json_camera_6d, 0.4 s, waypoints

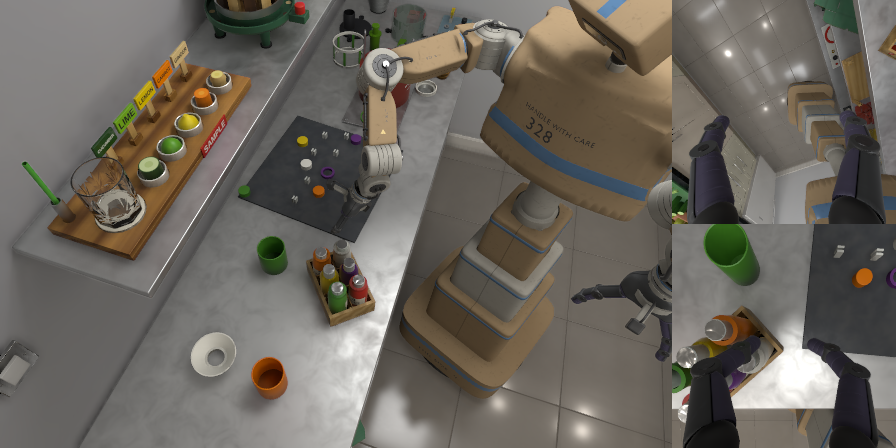R 10 -11 1323, -34 43 83, 38 -75 55, 55, tips 0 -36 146, 0 36 146. L 480 172 811, 1 56 83, -72 -56 39, 126, tips 0 75 146, 0 -74 147. Base. Camera 1260, -1 -56 -83
{"right": {"position": [0.010, -0.011, 1.323], "rotation": [-0.858, -0.506, -0.090, 0.383, -0.745, 0.546], "gripper": 0.055, "thumb": [0.000, -0.036, 0.146], "index": [0.000, 0.036, 0.146]}, "left": {"position": [0.480, 0.172, 0.811], "rotation": [-0.689, 0.605, -0.399, -0.725, -0.564, 0.395], "gripper": 0.126, "thumb": [0.000, 0.075, 0.146], "index": [0.000, -0.074, 0.147]}, "base": [0.000, 0.000, 0.000]}

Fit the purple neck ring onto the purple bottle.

{"right": {"position": [-0.006, -0.098, 1.441], "rotation": [-0.850, -0.496, -0.180, 0.336, -0.772, 0.540], "gripper": 0.055, "thumb": [0.000, -0.036, 0.146], "index": [0.000, 0.036, 0.146]}, "left": {"position": [0.479, 0.171, 0.811], "rotation": [-0.689, 0.604, -0.400, -0.725, -0.564, 0.396], "gripper": 0.126, "thumb": [0.000, 0.075, 0.146], "index": [0.000, -0.074, 0.147]}, "base": [0.000, 0.000, 0.000]}
